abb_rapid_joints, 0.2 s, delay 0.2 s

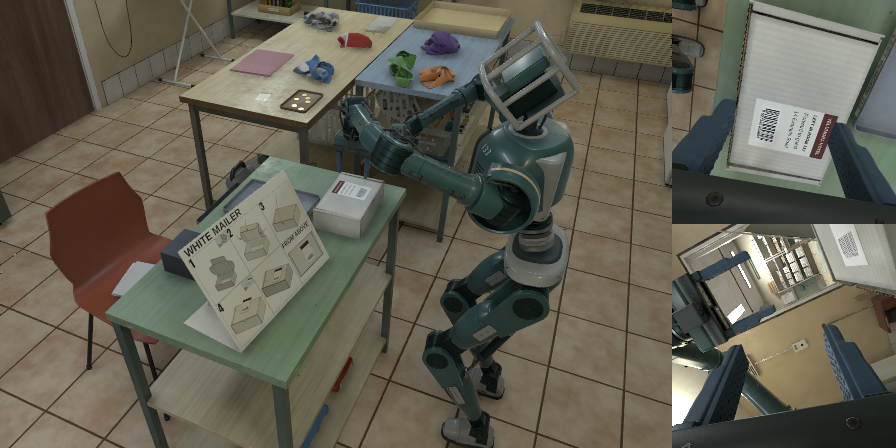R joints 90 62 -112 108 17 39 -19, 445 -97 1028, 13 99 -4, -21 -1 -98, 60. L joints 118 20 -110 83 117 -84 -33, 497 78 1056, 1 0 -100, 100 0 1, 74. Torso joints 377. Base. Camera 7 1446 1964, 29 -74 -61, -93 -37 0
T_ROB_R: MoveAbsJ [89.8,62.0,-111.6,107.8,16.5,38.9,-18.9], vmax, fine, tool0;
T_ROB_R: g_MoveTo 60.2;
T_ROB_L: MoveAbsJ [117.6,20.1,-110.0,82.7,116.6,-84.3,-33.1], vmax, fine, tool0;
T_ROB_L: g_MoveTo 74.0;
Set_torso [377.4];
Set_base [0.0,0.0,0.0];

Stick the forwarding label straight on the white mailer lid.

T_ROB_L: MoveAbsJ [118.2,21.6,-109.6,82.5,116.6,-86.0,-34.5], vmax, fine, tool0;
T_ROB_L: g_MoveTo 79.5;
Set_base [0.1,0.1,0.0];
